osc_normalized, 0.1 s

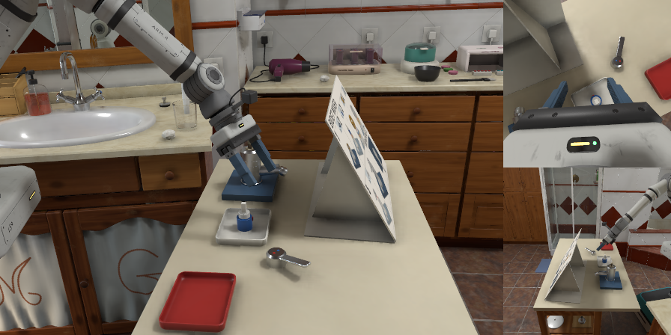R 714 -78 139, 46 -36 -81, -62 -79 0, 76. Camera 588 -966 533, 11 91 -39, 99 -14 -4

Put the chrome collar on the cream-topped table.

[-0.010, 0.142, 0.029, -0.003, -0.007, 0.058, -0.38]
